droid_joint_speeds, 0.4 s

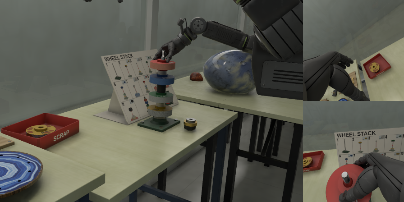R joints -11 68 22 109 78 -62 60, 485 -406 1004, 21 65 -73, 83 -52 -22, 72, tips 13 -1 105, 17 82 106, 2 84 105, -10 82 102, -23 79 90. L joints 136 2 -117 73 -72 68 -115, 566 -53 1225, 0 0 -100, -100 0 0, 81, tips 13 10 103, 18 -89 104, 3 -90 105, -11 -90 102, -24 -88 86. Torso joints 726. Base. Camera 114 876 1207, 29 -92 -27, -95 -31 5

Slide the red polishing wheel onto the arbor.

[-0.07, 0.02, 0.24, 0.01, 0.06, -0.18, -0.08, 0.00, -0.001, -0.022, -0.002, 0.000, 0.014, -0.003, 0.000, 0.016, 0.000, 0.000, 0.015, 0.000, -0.001, 0.016, -0.008, 0.00, 0.00, 0.00, 0.00, 0.00, 0.00, 0.00, 0.00, 0.000, 0.000, 0.000, 0.000, 0.000, 0.000, 0.000, 0.000, 0.000, 0.000, 0.000, 0.000, 0.000, 0.000, 0.000, 0.000, 0.000, 0.000, 0.000]
